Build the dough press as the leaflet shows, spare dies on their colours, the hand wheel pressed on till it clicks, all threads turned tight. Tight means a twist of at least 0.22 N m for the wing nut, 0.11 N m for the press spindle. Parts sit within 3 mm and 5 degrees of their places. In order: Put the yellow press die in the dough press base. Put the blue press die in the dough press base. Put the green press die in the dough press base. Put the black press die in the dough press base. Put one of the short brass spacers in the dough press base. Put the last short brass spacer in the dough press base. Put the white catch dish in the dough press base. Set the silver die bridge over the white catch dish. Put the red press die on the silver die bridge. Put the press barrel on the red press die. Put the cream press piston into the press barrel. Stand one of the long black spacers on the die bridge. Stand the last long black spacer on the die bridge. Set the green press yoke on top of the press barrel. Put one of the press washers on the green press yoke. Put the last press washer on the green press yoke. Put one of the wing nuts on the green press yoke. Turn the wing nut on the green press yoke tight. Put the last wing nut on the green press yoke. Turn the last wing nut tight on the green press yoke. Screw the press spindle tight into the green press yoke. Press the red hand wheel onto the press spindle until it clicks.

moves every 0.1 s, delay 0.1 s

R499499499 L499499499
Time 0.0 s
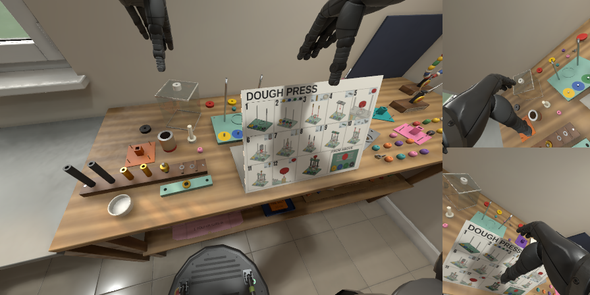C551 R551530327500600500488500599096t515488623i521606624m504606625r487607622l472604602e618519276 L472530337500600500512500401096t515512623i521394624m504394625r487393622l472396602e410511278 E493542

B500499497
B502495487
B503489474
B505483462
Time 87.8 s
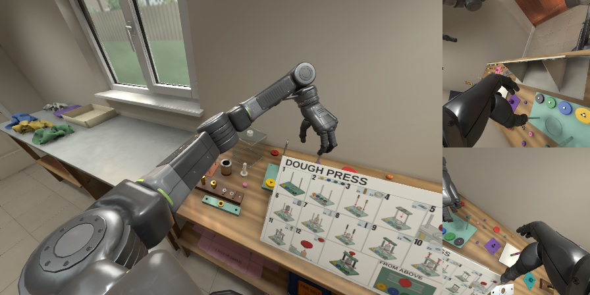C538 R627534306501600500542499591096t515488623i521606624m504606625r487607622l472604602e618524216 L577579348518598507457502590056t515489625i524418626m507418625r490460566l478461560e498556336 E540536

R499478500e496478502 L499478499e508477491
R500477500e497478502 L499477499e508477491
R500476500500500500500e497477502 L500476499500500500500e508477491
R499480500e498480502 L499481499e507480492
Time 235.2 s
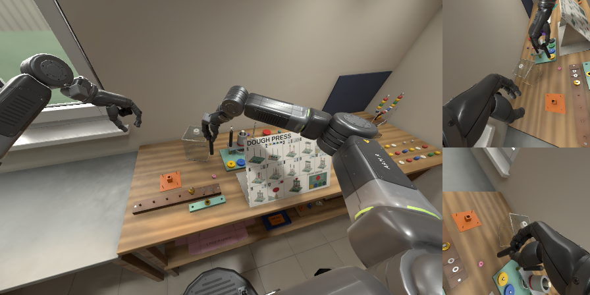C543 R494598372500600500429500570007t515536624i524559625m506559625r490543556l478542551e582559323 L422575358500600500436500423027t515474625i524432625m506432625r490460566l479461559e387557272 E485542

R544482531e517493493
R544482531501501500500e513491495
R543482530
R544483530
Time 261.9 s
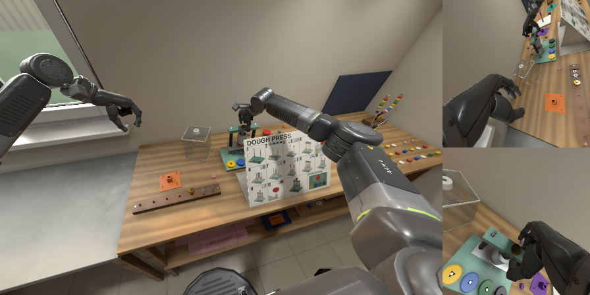C543 R531611407499600500473500596028t516517607i516576608m506543574r490540566l479539560e586563320 L422575358500600500436500423027t515474625i524432625m506432625r490460566l479461559e387556272 E485542

R499467497t501505498i501495498m500500498r500500498l500500498
R497454495t501500500i500496500m500500501r500499500l501500500e499478502
R492450486m500500501r500500501
R484453475t500502501r500500501l500500501
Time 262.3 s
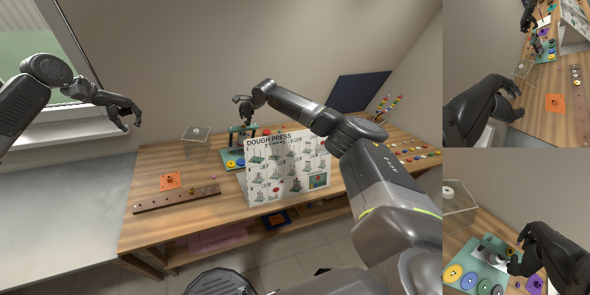C543 R530599406499600500473499596017t517524606i517569607m506543573r490540565l479539559e587558321 L422575358500600500436500423027t515474625i524432625m506432625r490460566l479461559e387556272 E485542

R477467463t500505498i501495498m500500499r500501499l500500499
R471483456t500501500i500499500m500501500r499500500l500501500
R469498452499500499500t500502499i500498499r499500500
R468506450t500499501i500502501m500500501r500500501l500500501
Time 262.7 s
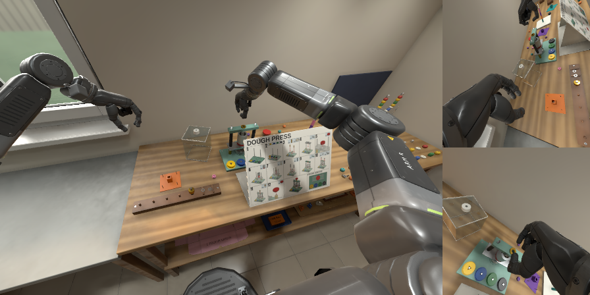C543 R522586393499600501473499596012t517527606i518565607m506543574r490540565l479539559e589553320 L421575358500600500436500423027t515474625i524432625m506432625r490460566l479461559e387556272 E485542

R468510450e498501501
R468511451e493499503
R468511451
R468511451
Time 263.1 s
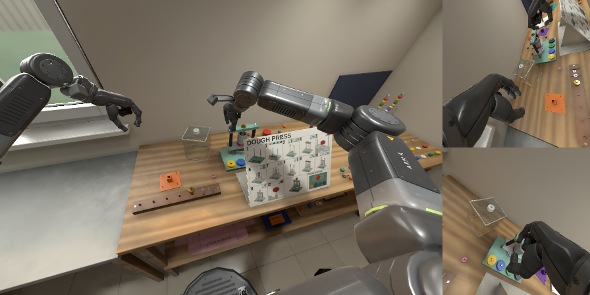C543 R509589374500600500474500596014t517526606i518567608m506543575r490540566l479539560e589553320 L422575358500600500436500423027t515474625i524432625m506432625r490460566l479461559e387556272 E485542

R469516451499501500500
R471520453
R474529458
R479539466e481519505
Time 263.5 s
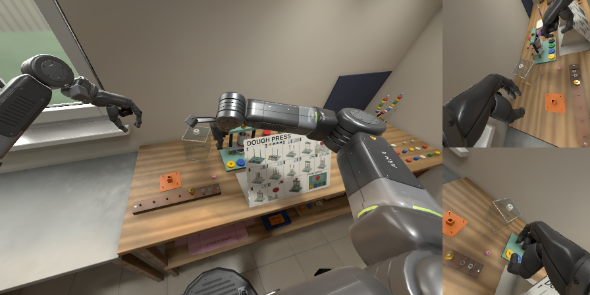C543 R497596355500600500475500597014t517526606i518567608m506543575r490540566l479539560e582556323 L421575358500600500436500423027t515474625i524432625m506432625r490460566l479461559e387557272 E485542

R485547476e485522503
R491553485e490526500
R496556492e494531497
R500558496e497531495
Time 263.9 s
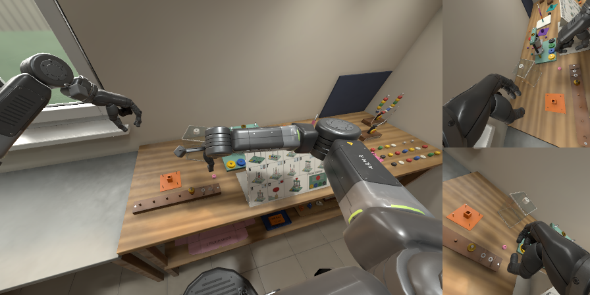C543 R490614344500600500474500597014t517526606i518567608m506543575r490540566l479539560e576564324 L422575358500600500436500423027t515474625i524432625m506432625r490460566l479461559e388556272 E485542

R501558498e497530494
R501555499e496528494
R501548500e496524494
R501537499
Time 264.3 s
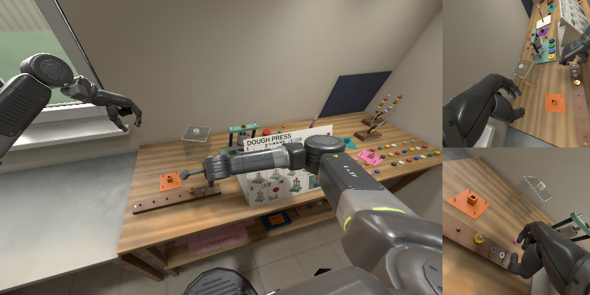C543 R489638343500600499474501597014t517526606i518567608m506543575r490540566l479539560e575576322 L422575358500600500436500423027t515474625i524432625m506432625r490460566l479461559e387556272 E485542

R501522499
R501509499
hold
R500499499
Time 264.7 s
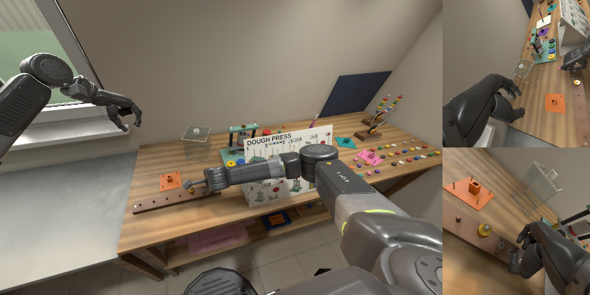C543 R490649343500600499474501597014t517526606i518567608m506543575r490540566l479539560e574582320 L422575358500600500436500423027t515474625i524432625m506432625r490460566l479461559e388556272 E485542

hold
R501500499
R502505498
R503510497
R503513497
R502511498501500500500
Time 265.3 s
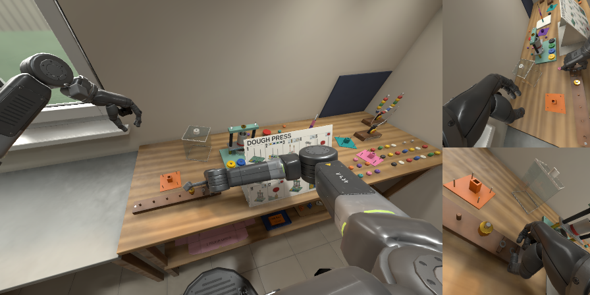C543 R490650343500600499474501597014t517526606i518567608m506543575r490540566l479539560e574583320 L422575358500600500436500423027t515474625i524432625m506432625r490460566l479461559e388556272 E485542

R501507499
hold
Ri499501501
hold
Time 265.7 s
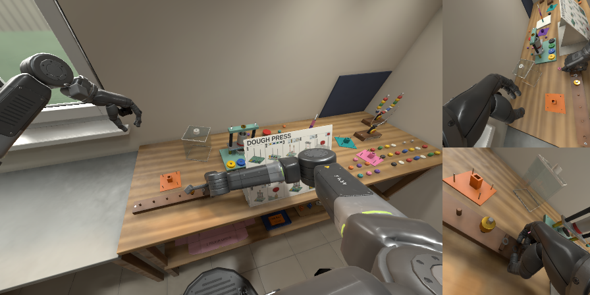C543 R490654343500600500474500597014t517526606i518567607m506543575r490540566l479539560e574585319 L422575358500600500436500423027t515474625i524432625m506432625r490460566l479461559e387556272 E485542

hold
Rt500505500i500496501
R501501499500499500500
R501500499i500496501
Ri500495500
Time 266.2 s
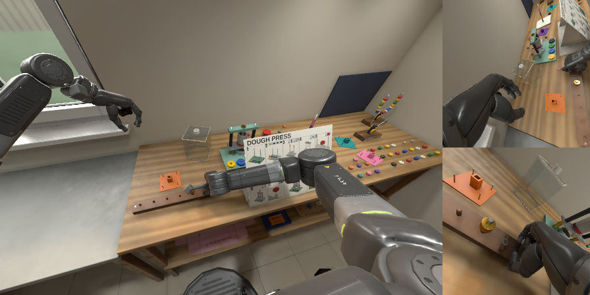C543 R490654343500600501474499596009t517530606i518564607m506543574r490540566l479539560e574585319 L422575358500600500436500423027t515474625i524432625m506432625r490460566l479461559e388556272 E485542

Rt500502500
Rt500502500i500495500
Rt500503500i500496500
Rt500503500i500496501
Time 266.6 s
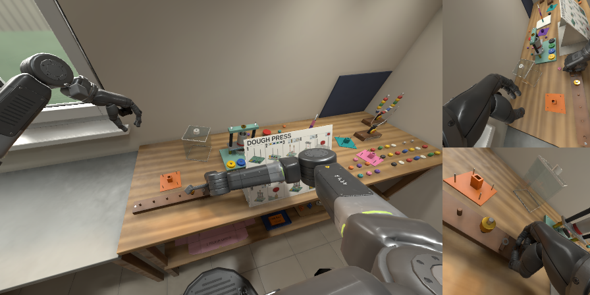C543 R490654343500600500474499596004t518532606i518559607m506543574r490540566l479539560e574585319 L422575358500600500436500423027t515474625i524432625m506432625r490460566l479461559e388556272 E485542

Rt500499500i500499500
Rt500502498i500498498m500500498r500500499l500500498
Rt500503498i500497498m500500497r500500497l501500497
Rt500504498m500500497
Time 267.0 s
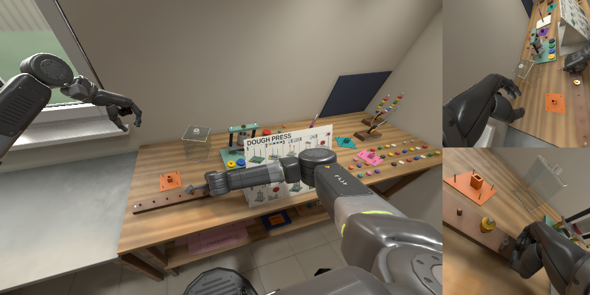C543 R490654343500600500474500596003t518533606i518559607m506543573r490540566l478539559e574585319 L421575358500600500436500423027t515474625i524432625m506432625r490460566l479461559e388556272 E485542

Ri501496499m500500497r500500497l501501497
Rm500500497r500500497
Rm500500497l500500498
R501497499m500500497r500500497l500500498
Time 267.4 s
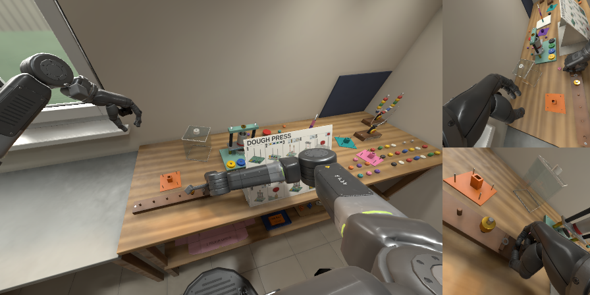C543 R490654343500600500474499596003t518533606i519559608m506543569r490540562l479540556e574585319 L422575358500600500436500423027t515474625i524432625m506432625r490460566l479461559e387556272 E485542

R501489499
R501478499m500500497r500501498l500501498
R501464500
R501454501e504476507
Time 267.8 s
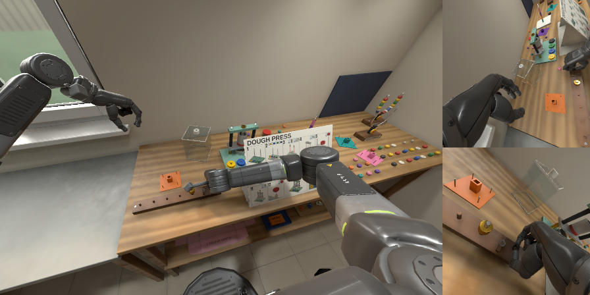C543 R490648343500600500474500596003t518533606i519559608m506543566r490541559l479540553e575583319 L422575358500600500436500423027t515474625i524432625m506432625r490460566l479461559e388556272 E485542

R503448507500499499500t500502499m500501499r500501499e506471508
R506448512t500501499i500497498m500501501e509470506
R510451521499497500500r500500501l500500501e513471503
R514457530500495500500m500500502
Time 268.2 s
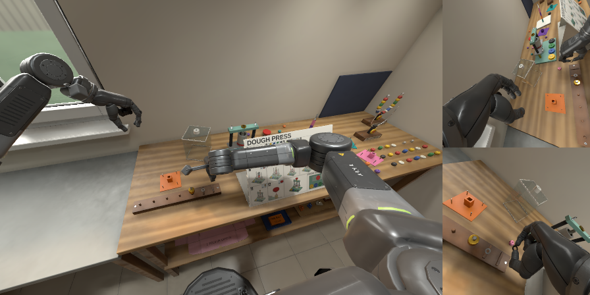C543 R492628346501600500472500596003t518533606i518559608m506544565r490542558l479541553e577573322 L422575358500600500436500423027t515474625i524432625m506432625r490460566l479461559e388557272 E485542

R518466538500494500500m500500502
R520472543500493500500
R521479546500492500500
R521483548500492500500
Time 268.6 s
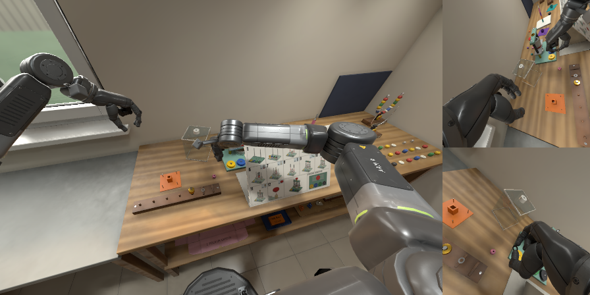C543 R499615362501600500464501593003t518533606i518559608m506544567r490541559l478541554e584564321 L421575358500600500436500423027t515474625i524432625m506432625r490460566l479461559e387556272 E485542

R521485549500492501500
R521485548500492501500i501496498l501500501e502491500
R522485548501492500500t500502499l501500500e497491502
R521484547501492500500m500500499r500501499
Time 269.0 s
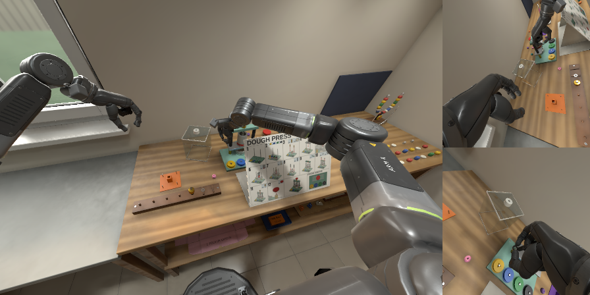C543 R507609382500600499454501589003t518533606i518559608m506544567r490541560l479541554e587560320 L422575358500600500436500423027t515474625i524432625m506432625r490460566l479461559e387556272 E485542

R520485546501492500500t500503499i501495498m500500498l500500499
R519487542501493500500r499501498l500500499
R514494531501494500500m500500498
R510500519
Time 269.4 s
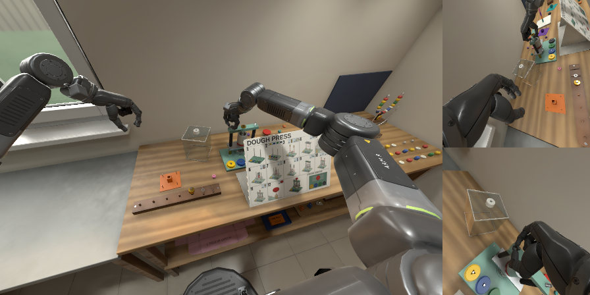C543 R515604400500600499445501583004t518533607i519558608m506544566r490542558l479541553e582559322 L422575358500600500436500423027t515474625i524432625m506432625r490460566l479461559e387556272 E485542

R505502508
hold
hold
hold
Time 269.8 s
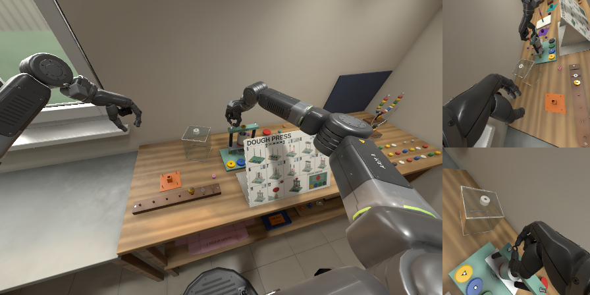C543 R516605404500600500443500582004t518533607i519558608m506544565r490542558l478541553e580559323 L422575358500600500436500423027t515474625i524432625m506432625r490460566l479461559e387556271 E485542

R500499499500499499500
hold
R500499499500500500500
R499499498
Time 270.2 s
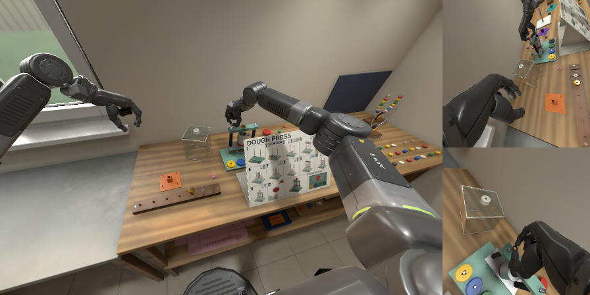C543 R516605404501600500443501582004t518533607i519558608m506544565r490542558l478541553e579559323 L422575358500600500436500423027t515474625i524432625m506432625r490460566l479461559e387556272 E485542

hold
R498500498
R499502498
R499503499
